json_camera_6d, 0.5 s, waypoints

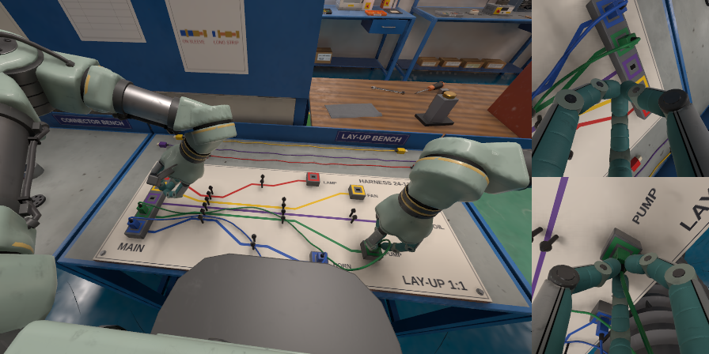R 259 147 459, 0 67 75, -10 74 -66, 8, tips 0 -8 145, 12 7 146, -12 7 146. L -251 28 513, -64 53 56, -77 -39 -51, 0, tips 0 8 146, 7 -4 146, -6 -5 147. Base. Camera 1340, 0 -66 -75
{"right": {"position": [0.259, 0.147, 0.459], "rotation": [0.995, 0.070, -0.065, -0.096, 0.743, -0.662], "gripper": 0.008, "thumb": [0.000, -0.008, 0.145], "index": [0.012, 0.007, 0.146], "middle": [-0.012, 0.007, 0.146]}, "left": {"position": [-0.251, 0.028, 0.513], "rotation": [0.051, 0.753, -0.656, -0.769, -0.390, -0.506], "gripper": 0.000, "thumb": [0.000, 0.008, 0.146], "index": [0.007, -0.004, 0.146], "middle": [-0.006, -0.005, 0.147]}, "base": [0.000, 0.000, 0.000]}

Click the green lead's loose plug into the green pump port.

{"right": {"position": [0.263, 0.115, 0.459], "rotation": [0.991, 0.094, -0.090, -0.130, 0.754, -0.644], "gripper": 0.031, "thumb": [0.000, -0.022, 0.147], "index": [0.020, 0.012, 0.147], "middle": [-0.021, 0.012, 0.147]}, "left": {"position": [-0.294, -0.073, 0.577], "rotation": [-0.050, 0.783, -0.621, -0.813, -0.393, -0.430], "gripper": 0.031, "thumb": [0.000, 0.024, 0.146], "index": [0.020, -0.011, 0.146], "middle": [-0.020, -0.013, 0.147]}, "base": [0.000, 0.000, 0.000]}
